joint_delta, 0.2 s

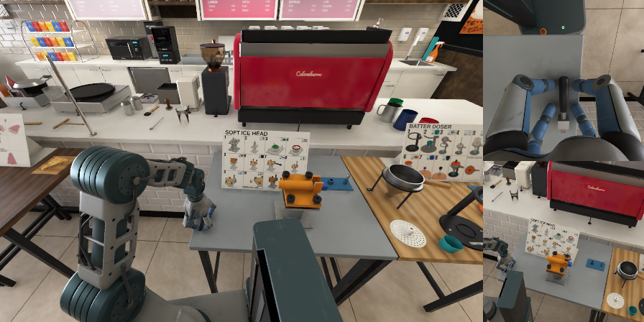R joints 33 85 23 118 0 39 -62, 37 -394 18, 0 0 -100, 56 -83 0, 50, tips 0 -35 157, 34 0 157, 0 34 157, -34 0 157. Torso joints 561. Base. Head -98 39. Camera -71 78 723, -10 -77 -64, -99 13 0

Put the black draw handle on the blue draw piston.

R499502500502500495500499t500503500i498500500m500498500r502500500
